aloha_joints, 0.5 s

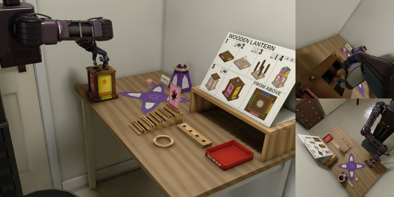R joints 84 -6 -107 89 -134 80 -75, 471 169 988, 2 2 -100, 100 2 2, 33, tips 12 16 105, 20 62 106, 6 63 106, -9 33 52, -18 33 47. Torso joints 766. Base. Camera -144 -1269 1512, 49 76 -42, 84 -54 1
[1.473, -0.113, -1.866, 1.551, -2.343, 1.398, -1.306, 0.42, 0.012, 0.016, 0.105, 0.020, 0.062, 0.106, 0.006, 0.063, 0.106, -0.009, 0.033, 0.052, -0.018, 0.033, 0.047, 0.766, 0.000, 0.000, 0.000]

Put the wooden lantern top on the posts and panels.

[1.609, -0.105, -1.831, 1.610, -2.214, 1.421, -1.307, 0.39, 0.012, 0.017, 0.105, 0.020, 0.062, 0.106, 0.006, 0.062, 0.106, -0.009, 0.033, 0.054, -0.017, 0.033, 0.049, 0.765, 0.000, 0.000, 0.000]
